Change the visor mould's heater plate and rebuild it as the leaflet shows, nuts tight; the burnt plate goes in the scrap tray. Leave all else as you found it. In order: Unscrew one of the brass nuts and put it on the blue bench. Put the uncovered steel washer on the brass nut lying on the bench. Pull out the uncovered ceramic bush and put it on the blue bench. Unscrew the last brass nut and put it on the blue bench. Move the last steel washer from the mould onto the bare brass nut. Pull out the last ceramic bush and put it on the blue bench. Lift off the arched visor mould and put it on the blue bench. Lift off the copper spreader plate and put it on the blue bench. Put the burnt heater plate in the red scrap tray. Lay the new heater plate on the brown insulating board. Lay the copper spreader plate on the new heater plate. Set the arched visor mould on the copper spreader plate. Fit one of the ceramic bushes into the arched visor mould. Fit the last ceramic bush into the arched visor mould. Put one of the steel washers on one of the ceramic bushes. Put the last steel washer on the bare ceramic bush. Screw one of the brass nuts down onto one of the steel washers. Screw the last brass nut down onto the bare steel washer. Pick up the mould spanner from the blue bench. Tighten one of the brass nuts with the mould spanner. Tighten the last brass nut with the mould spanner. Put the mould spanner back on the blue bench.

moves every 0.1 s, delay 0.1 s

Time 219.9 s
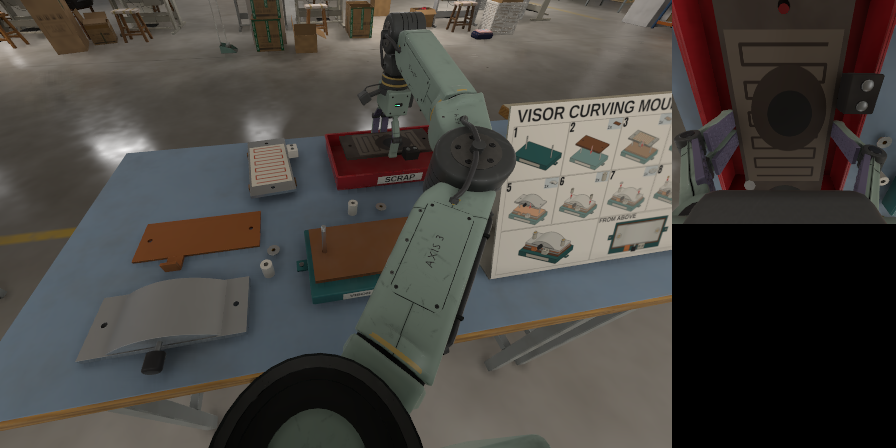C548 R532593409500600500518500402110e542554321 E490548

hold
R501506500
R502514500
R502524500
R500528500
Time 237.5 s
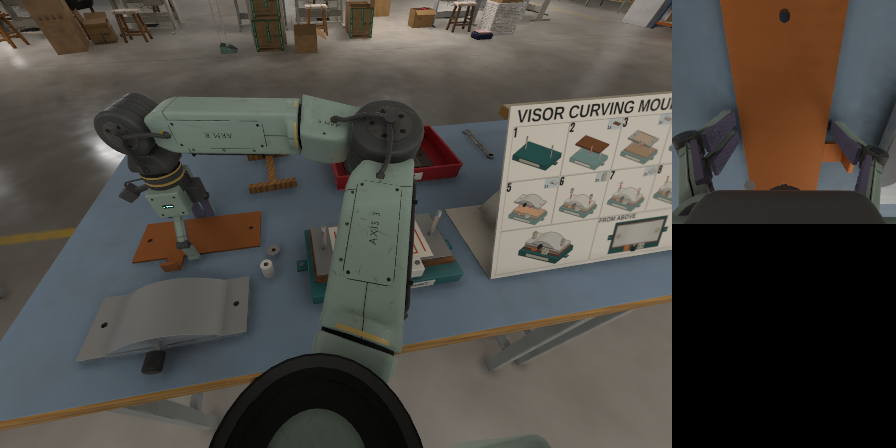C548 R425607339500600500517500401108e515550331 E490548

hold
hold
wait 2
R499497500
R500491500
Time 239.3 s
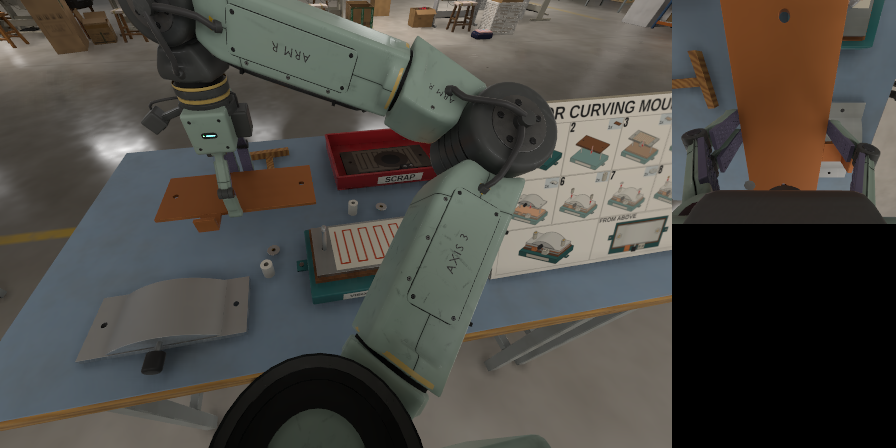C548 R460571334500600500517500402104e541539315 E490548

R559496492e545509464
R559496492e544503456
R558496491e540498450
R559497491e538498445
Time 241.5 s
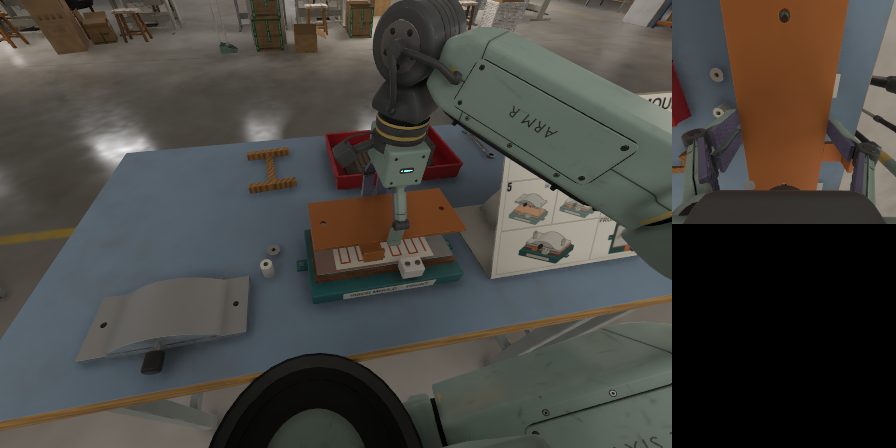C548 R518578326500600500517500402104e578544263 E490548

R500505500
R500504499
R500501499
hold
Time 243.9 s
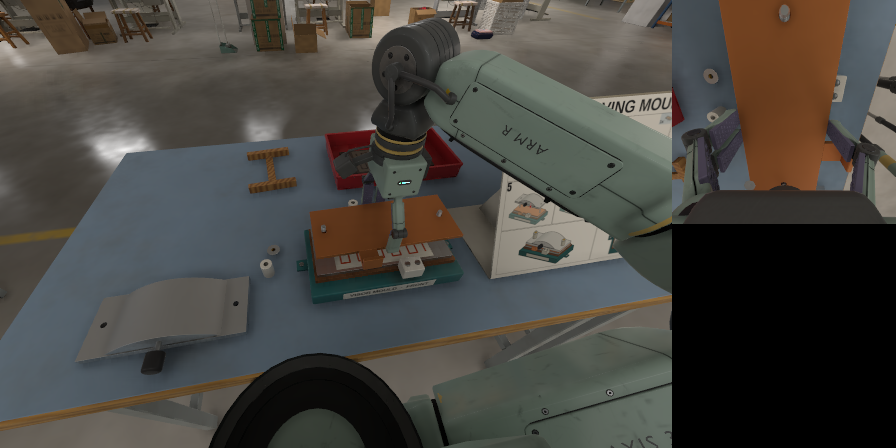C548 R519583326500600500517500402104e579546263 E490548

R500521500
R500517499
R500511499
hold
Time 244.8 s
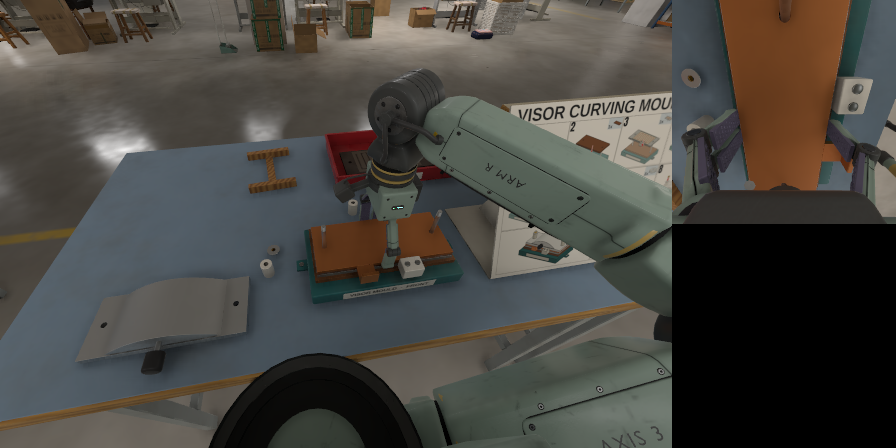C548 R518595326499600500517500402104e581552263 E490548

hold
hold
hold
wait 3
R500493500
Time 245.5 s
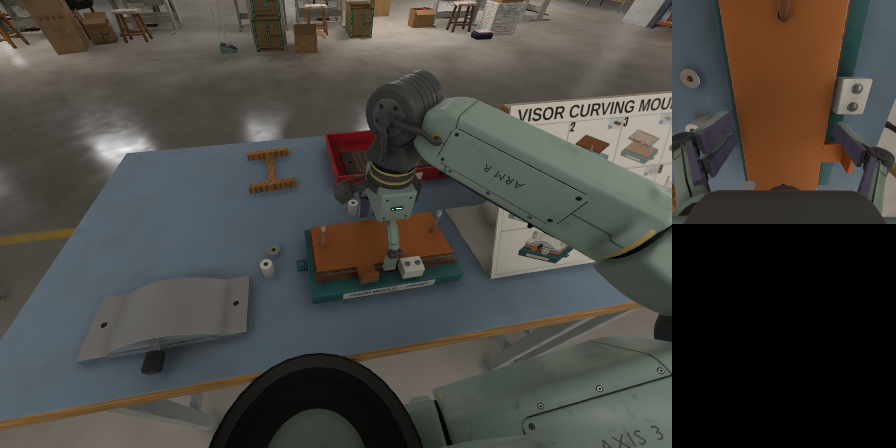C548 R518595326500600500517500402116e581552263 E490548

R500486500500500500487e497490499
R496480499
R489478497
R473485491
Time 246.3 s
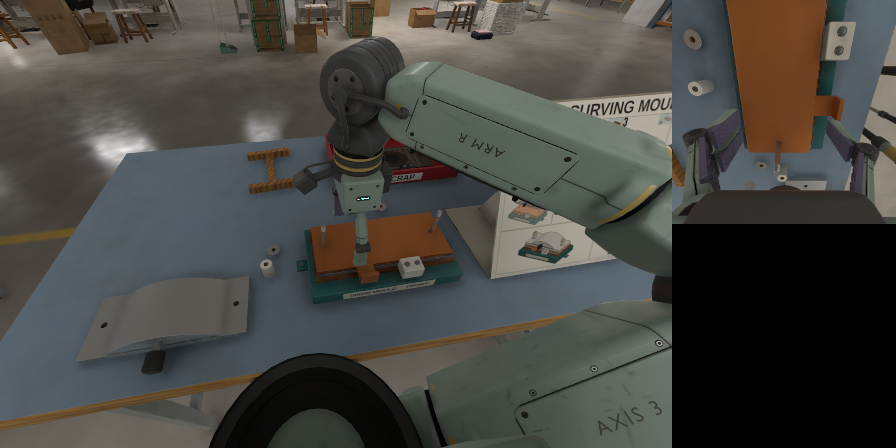C548 R503586321501600500517500402103e575541270 E490548

R440500480e476497553
R439500480e468498558
R439500480e462502562
R440500480e453503562
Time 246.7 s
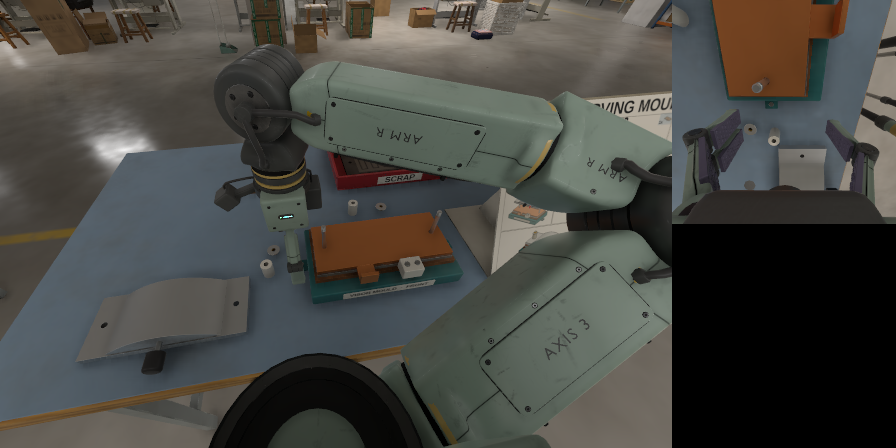C548 R479586313501600500517500402103e565539290 E490548

R440500480e446500557
R440500480e440500551
R440500480e434505548
R441501481e432505540
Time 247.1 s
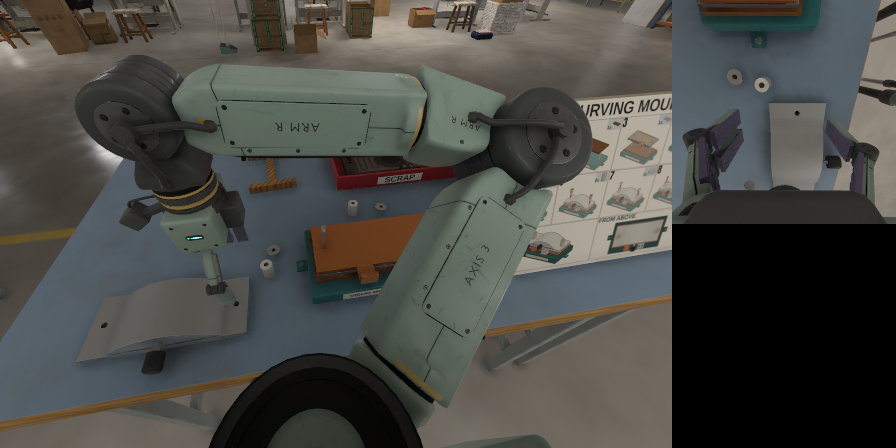C548 R454586305501600500517500402103e543538314 E490548

R440500481e428508535
R440500480e429501523
R445501482e435502515
R457500486e448506510
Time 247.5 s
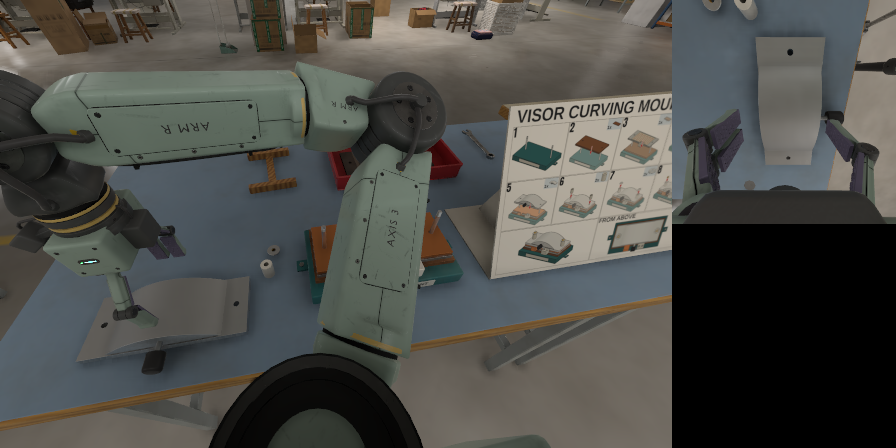C548 R430586296501600500517500402103e513540328 E490548

R469500490e464507507
R485500496
R495500499
hold
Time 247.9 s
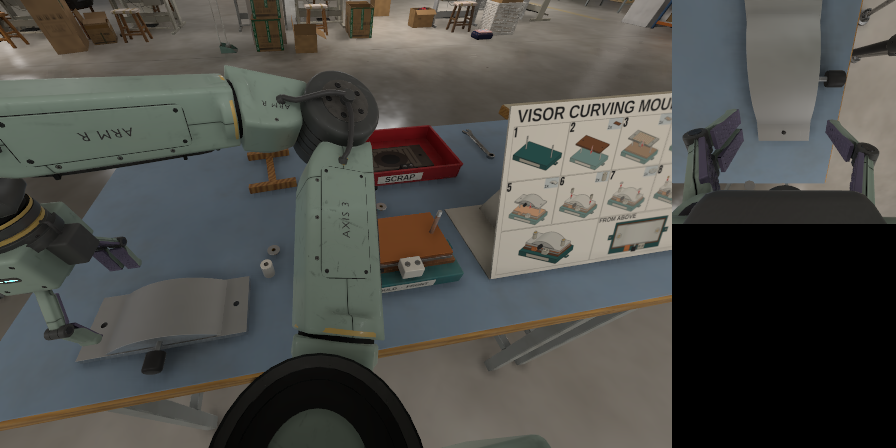C548 R417586292501600500517500402103e497541330 E490548

hold
hold
hold
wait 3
R506503501
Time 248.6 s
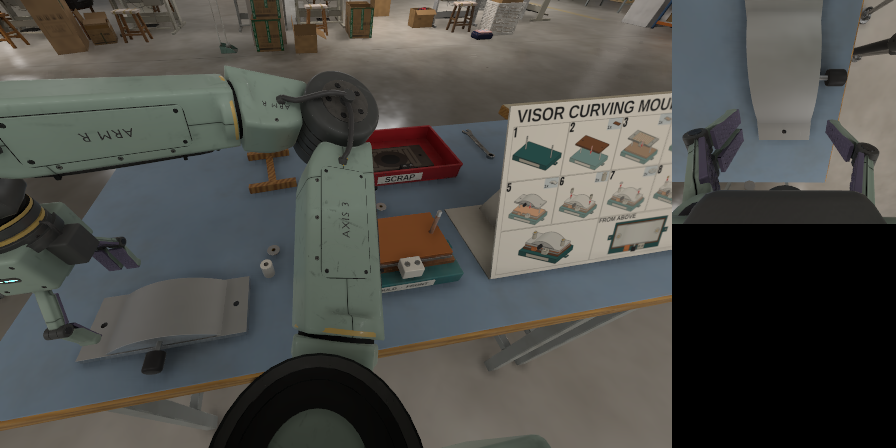C548 R417586292500600500517500402103e497541330 E490548

R514507503
R525512505
R531517506
R527521504
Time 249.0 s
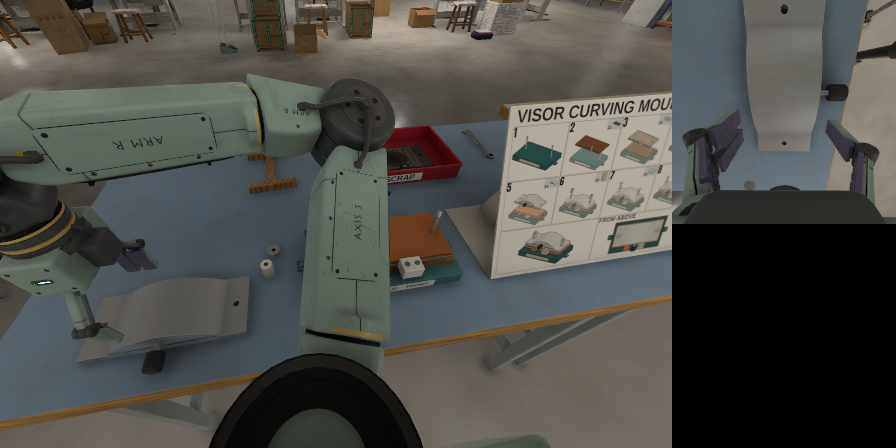C548 R422589293500600500517500402103e503543331 E490548

R515521502499500500500
R505518501
R501514500
R501508500
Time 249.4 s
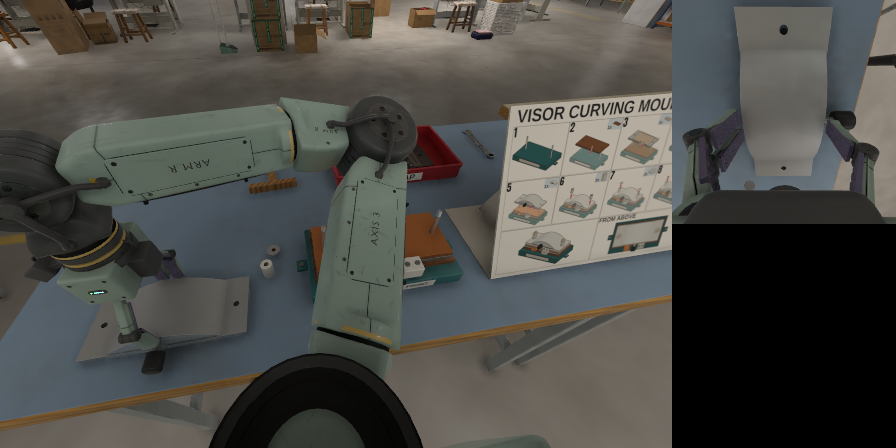C548 R429598294500600499518500402103e511549332 E490548

R500503500
hold
R500500500500500500485
R500500500
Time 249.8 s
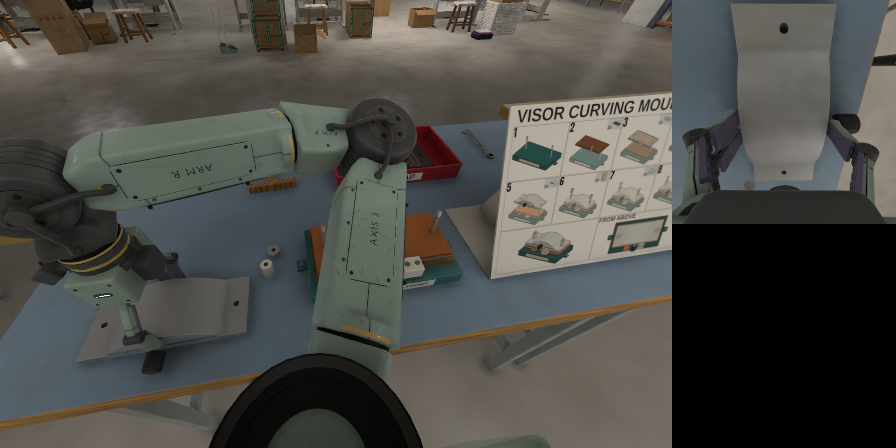C548 R429599294500600500518500402103e511549332 E490548

hold
hold
hold
hold
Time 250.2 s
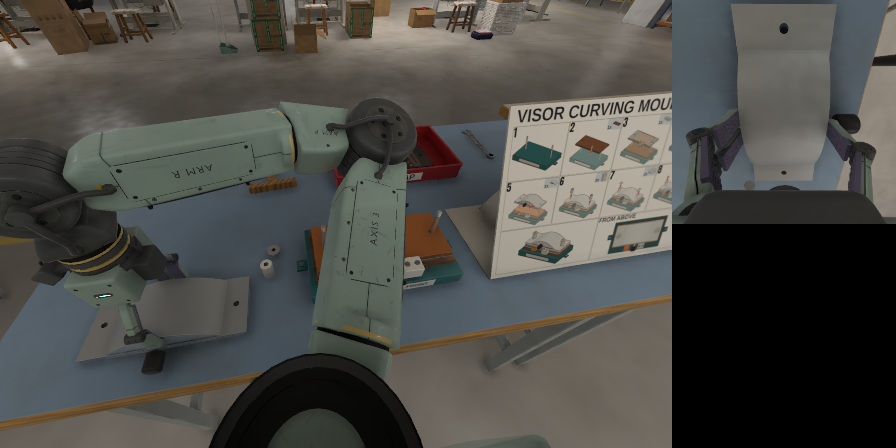C548 R429599294500600500518500402100e511549332 E490548

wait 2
R500496500
R500491500
R501476500
R503460501
R508443503
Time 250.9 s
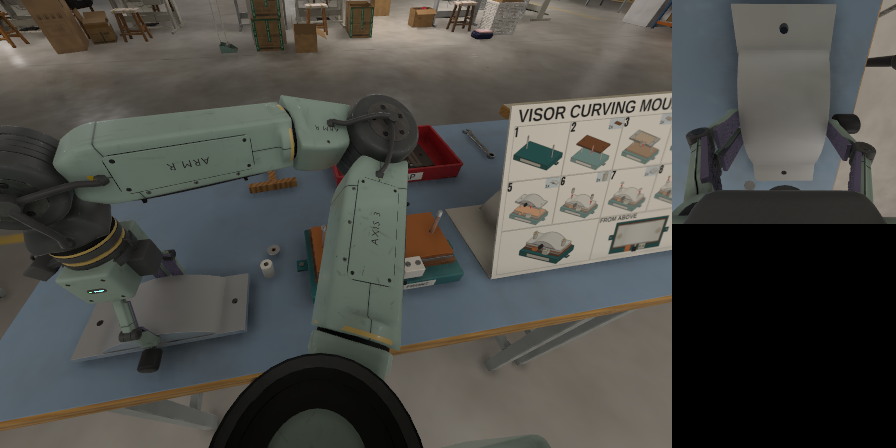C548 R430594294500600499518499402100e511548331 E490548

R515439506
R525443509
R534453512
R543462515
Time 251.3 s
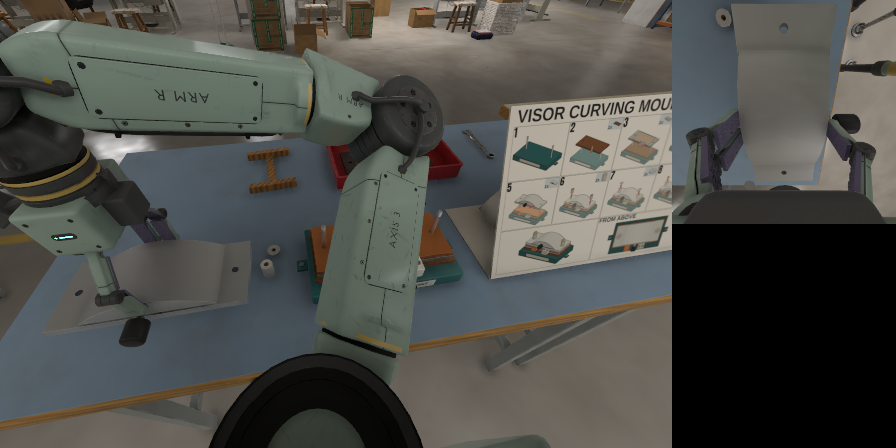C548 R437573297500600500518500402100e517541327 E490548

R550471517e548502482
R553482519e557498472
R555488520e563495461
R555493519e562492452
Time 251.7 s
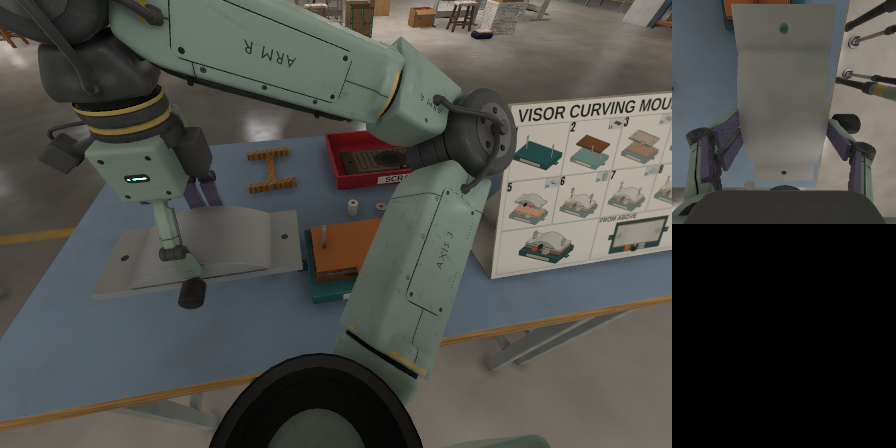C548 R457564304499600499518499402100e535542320 E490548

R555496519e555498452
R555496519e549500450
R556496520e545498445
R556495520501501500500e539496442
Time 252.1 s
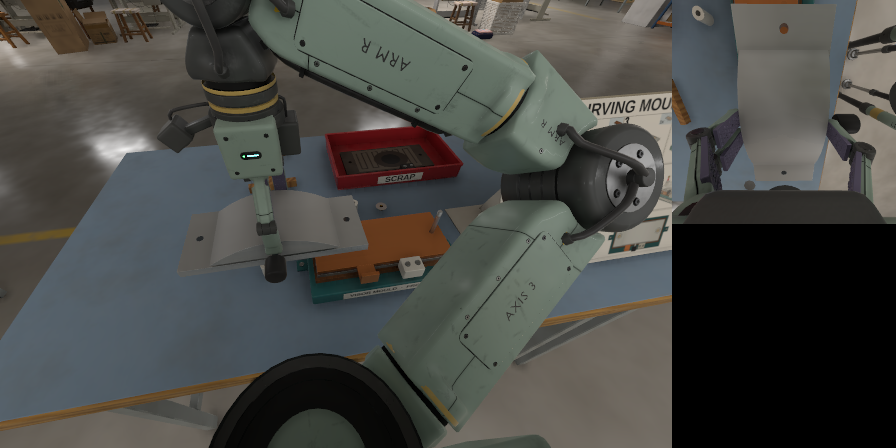C548 R480564312499600499518499402100e558541301 E490548

R556495520e530497447
R555496519e522494448
R555496519500501499500e517494452
R551496518e511494461
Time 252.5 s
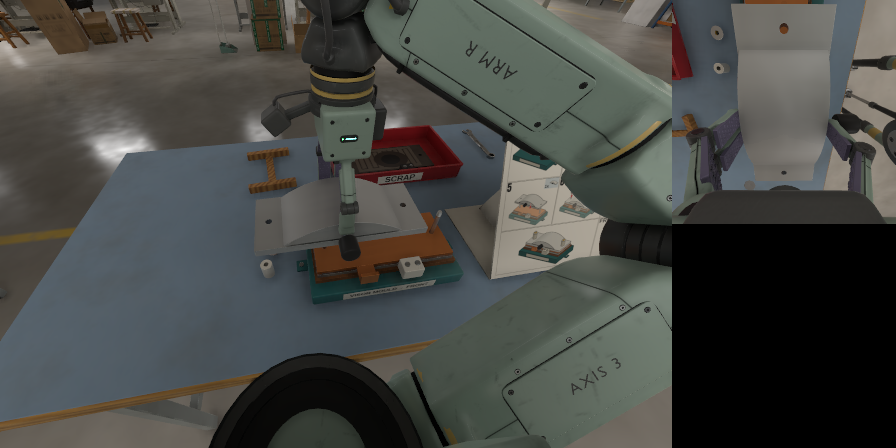C548 R502564320499600499518500402100e572541279 E490548

R545497516e508498471
R530504511e507503482
R517511506e504501486
R506512503e502497488
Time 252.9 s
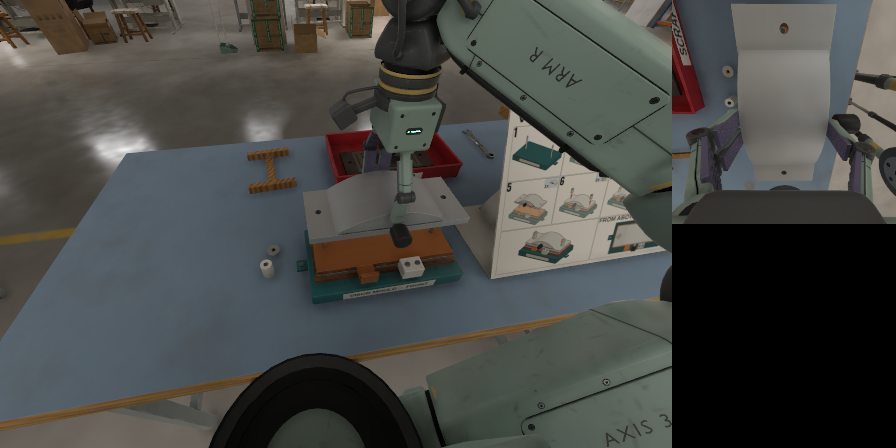C548 R517565326499600500517500401100e576541267 E490548

R501508501e500494490
R500501499e499495494
R500497499e499497497
Re499497499
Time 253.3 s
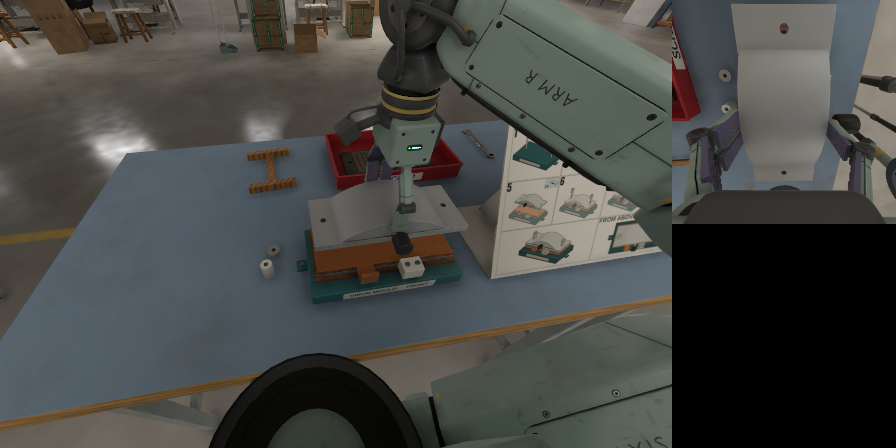C548 R519571326500600500517500401100e576540263 E490548

hold
hold
hold
R500497500
R500498500
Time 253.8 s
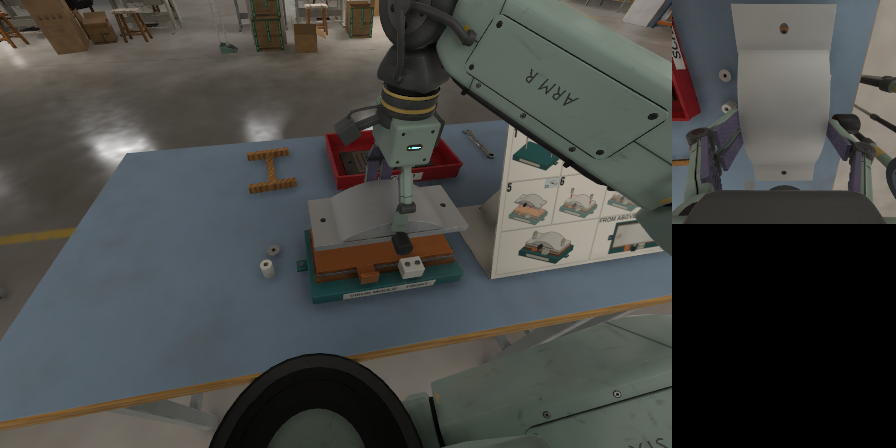C548 R519571326500600500517500401100e576540263 E490548

R500501500
R500504499
R500506499
R500504499
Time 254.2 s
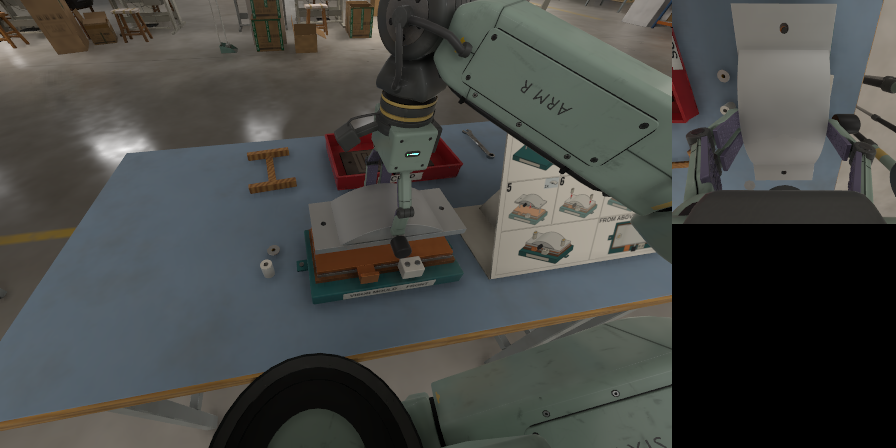C548 R519573326500600500517500401100e577541263 E490548

R500500499
hold
hold
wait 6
R500500499
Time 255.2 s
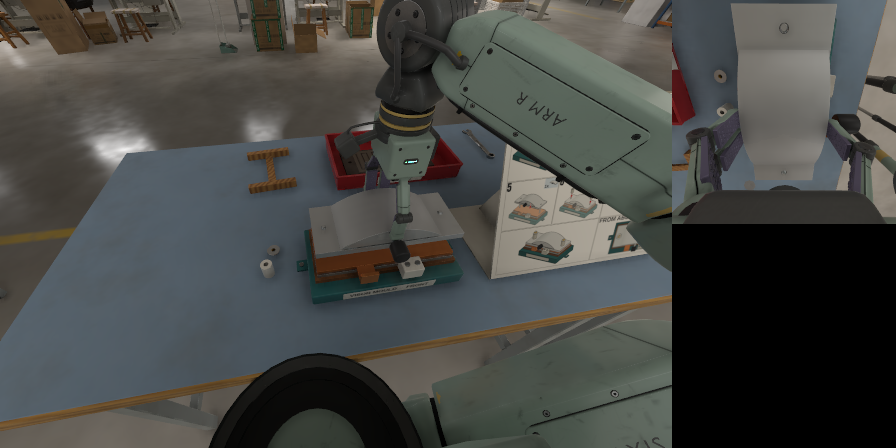C548 R519575326500600500517500401100e577543263 E490548

R500507499
R500515499
R500518500
R500515499
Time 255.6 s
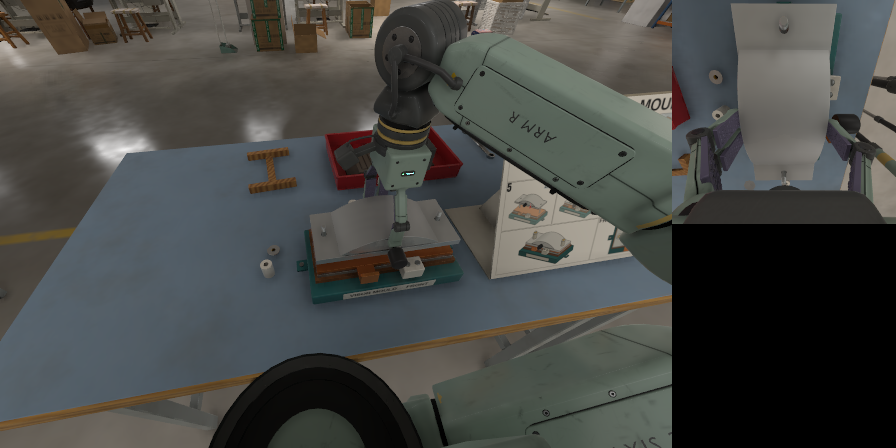C548 R519581326500600500517500401100e578545263 E490548

R500508500
R500502499
hold
hold
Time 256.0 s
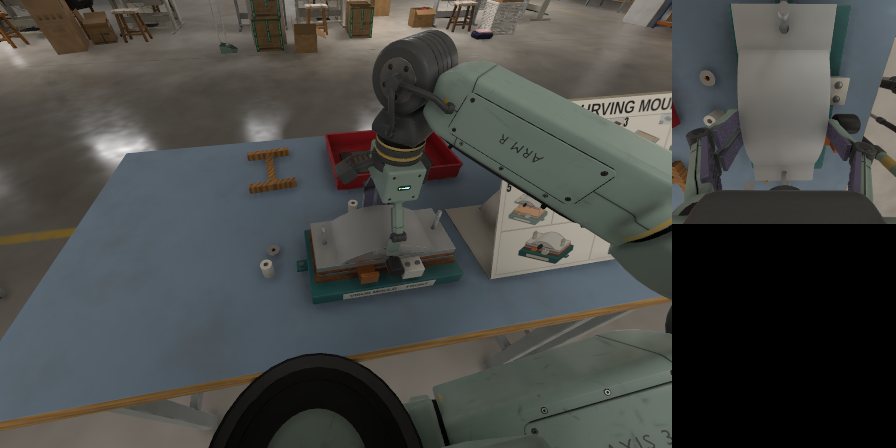C548 R519586326500600499517499401100e579548263 E490548

R500500499501500500510
R500500499501500500503
hold
hold
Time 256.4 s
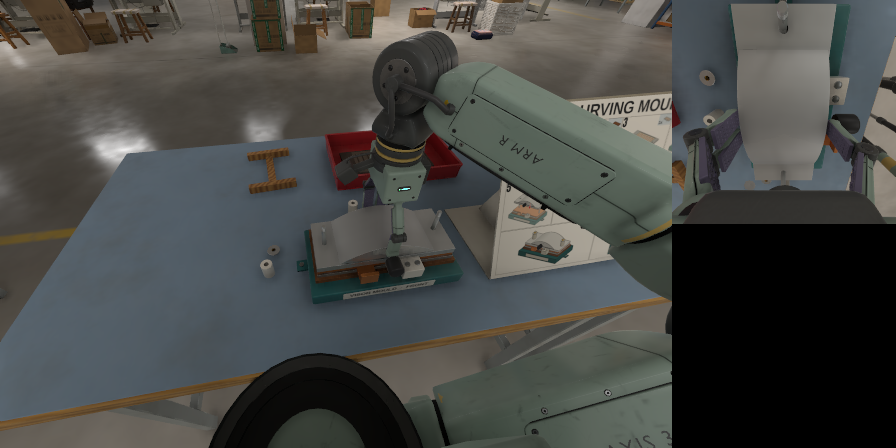C548 R519586326500600500517500401103e579548263 E490548

hold
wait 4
R500500501
hold
hold
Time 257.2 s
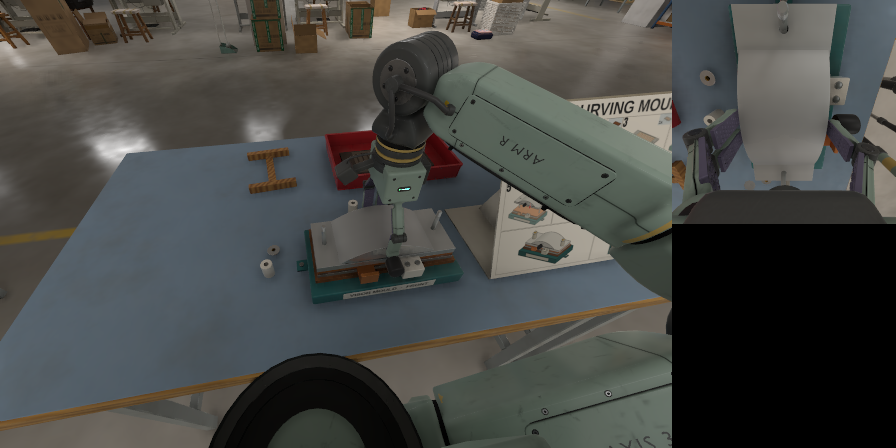C548 R519586326500600500517500401103e580548263 E490548

hold
R500491500e497492499
R500481500500500500460
R500474501500499500460
R498474503500497500460
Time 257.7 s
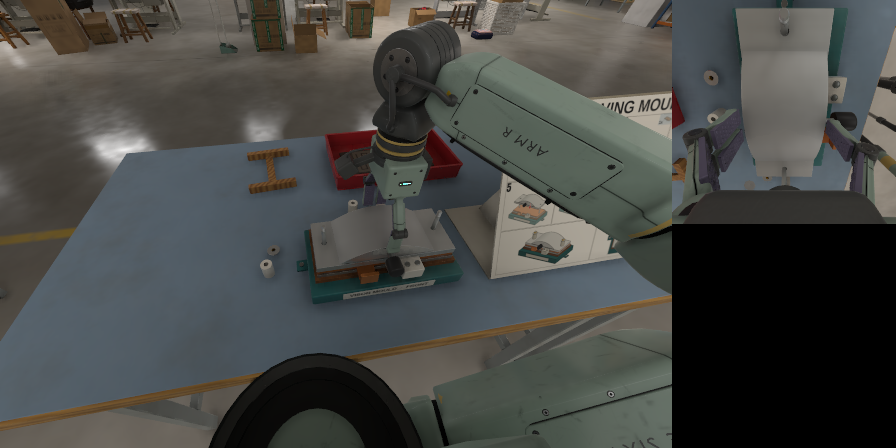C548 R519582327500600500517500401102e579546262 E490548

R495483514500489500460
R491493525500479500460
R487500539500468500460
R484501548500460499465e483501549
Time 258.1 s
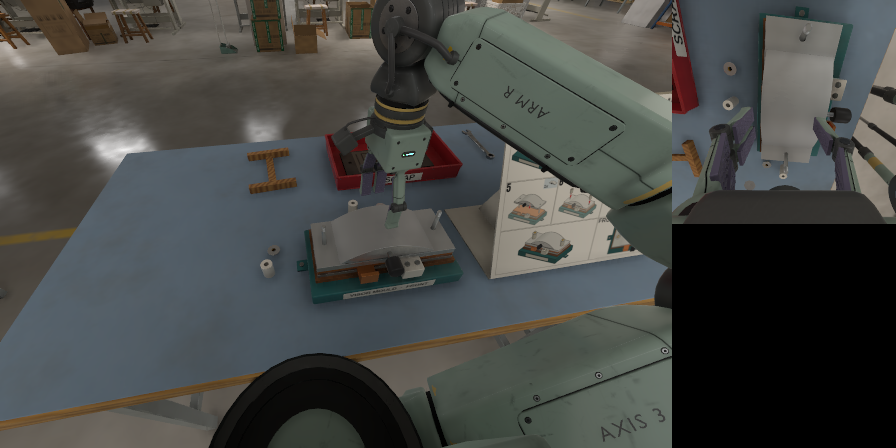C548 R517575332499600500532500405071e576544270 E490548

R482500550500458499500e478494545
R483501547501460500500e478498542
R487508537501469500500
R492518525501479500500
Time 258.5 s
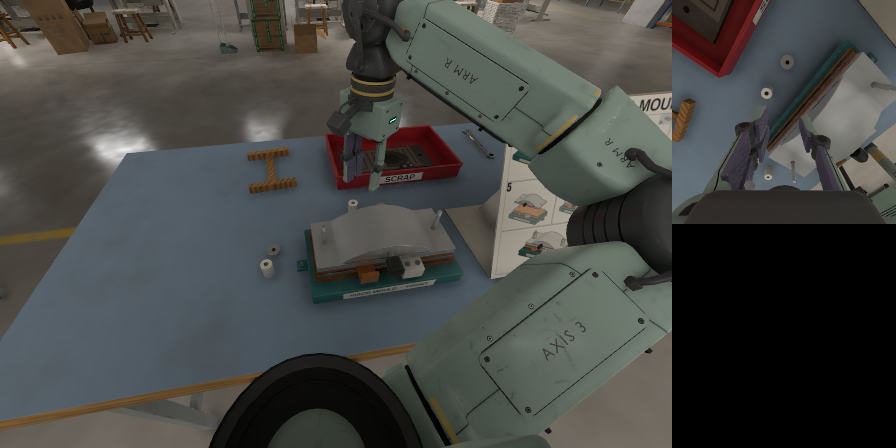C548 R511575351500600499577499436036e569544289 E490548

R496531512501490500500e500505503
R498541504501496500500e506505494
R500537500e507508494
R500526499
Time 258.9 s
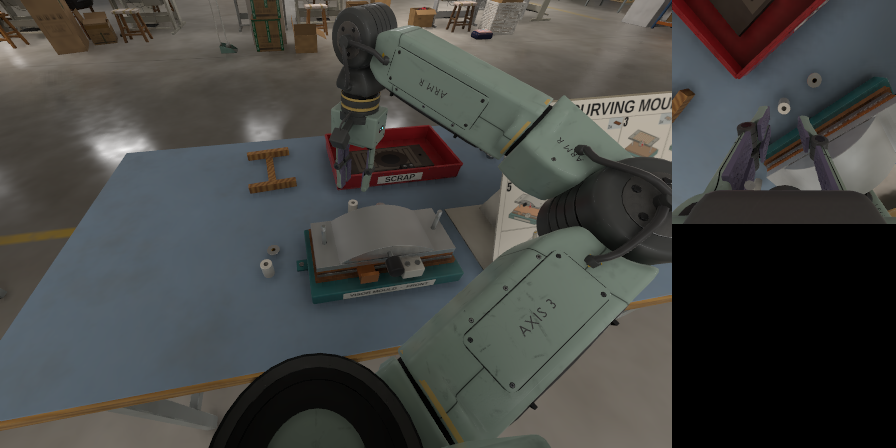C548 R508586358500600499588499453036e567547293 E490548

R501513500
R500504500
hold
hold
